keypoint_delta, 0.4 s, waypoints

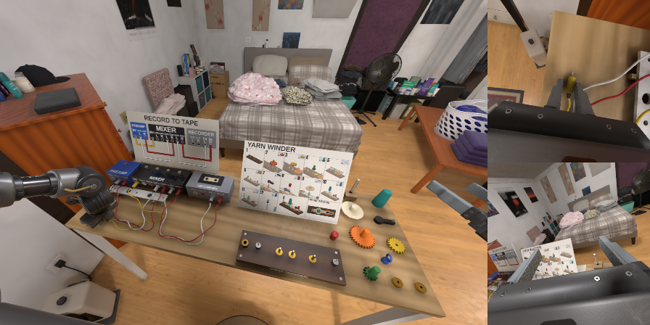R 472 291 243, -11 7 99, 98 18 10, 110. L -590 642 371, -48 87 14, 29 0 96, 22. Base. Camera 1439, 0 66 75, 100 0 0

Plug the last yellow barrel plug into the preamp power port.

R500500500 L501500500493501479506501521 B500500500
